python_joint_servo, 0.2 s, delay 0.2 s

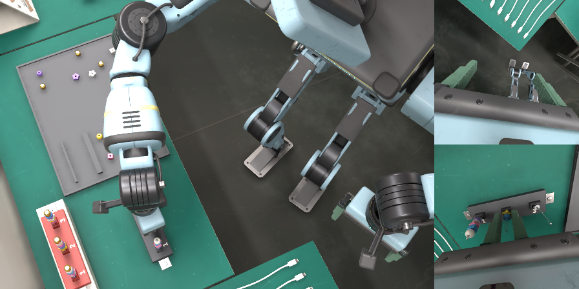R joints 129 12 -108 62 -76 79 -107, 630 -86 856, 1 0 -100, -42 -91 -1, 21. L joints 7 132 40 114 128 -82 45, 426 284 1056, 0 0 -100, 0 -100 0, 110. Torso joints 350. Base. Camera 833 216 2099, -32 -22 -92, -64 76 4
right.servo_j([2.243, 0.205, -1.885, 1.087, -1.323, 1.373, -1.869])
right.gripper.move(0.021)
left.servo_j([0.118, 2.310, 0.704, 1.996, 2.234, -1.428, 0.789])
left.gripper.move(0.110)
torso.move(0.350)
base.move(0.000, 0.000, 0.000)

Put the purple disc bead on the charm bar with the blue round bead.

right.servo_j([2.252, 0.207, -1.881, 1.089, -1.319, 1.382, -1.869])
right.gripper.move(0.028)
